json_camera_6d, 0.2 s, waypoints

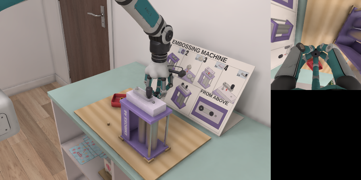R 89 13 991, -1 86 52, -100 2 -5, 22, tips 0 -19 146, 18 -6 146, 11 15 146, -11 15 146, -19 -6 147. Base. Camera 653, 1 -86 -52
{"arm": {"position": [0.089, 0.013, 0.991], "rotation": [0.055, 0.516, -0.855, -0.998, 0.023, -0.050], "gripper": 0.022, "thumb": [0.000, -0.019, 0.146], "index": [0.018, -0.006, 0.146], "middle": [0.011, 0.015, 0.146], "ring": [-0.011, 0.015, 0.146], "little": [-0.019, -0.006, 0.147]}, "base": [0.000, 0.000, 0.000]}

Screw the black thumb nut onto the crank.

{"arm": {"position": [0.080, -0.023, 0.951], "rotation": [0.055, 0.513, -0.857, -0.998, 0.020, -0.052], "gripper": 0.008, "thumb": [0.000, -0.009, 0.141], "index": [0.003, -0.001, 0.138], "middle": [0.002, 0.002, 0.138], "ring": [-0.002, 0.003, 0.138], "little": [-0.004, -0.001, 0.138]}, "base": [0.000, 0.000, 0.000]}
